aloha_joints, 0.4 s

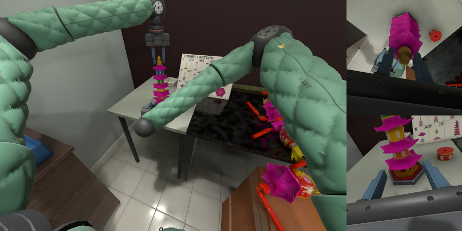R joints 108 1 -119 120 -157 105 128, 672 180 103, 99 -1 -15, -1 -100 0, 74. L joints 114 41 -96 94 109 -98 -108, 795 189 305, 0 -1 -100, 31 -95 1, 37. Torso joints 467. Camera 147 16 476, 76 11 -64, 15 -99 0
[1.998, 0.708, -1.670, 1.649, 1.898, -1.714, -1.881, 0.34, 1.893, 0.017, -2.074, 2.097, -2.732, 1.835, 2.238, 0.67, 0.467]

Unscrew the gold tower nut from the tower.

[1.997, 0.708, -1.671, 1.648, 1.899, -1.713, -1.875, 0.00, 1.893, 0.017, -2.074, 2.097, -2.732, 1.835, 2.238, 0.67, 0.467]
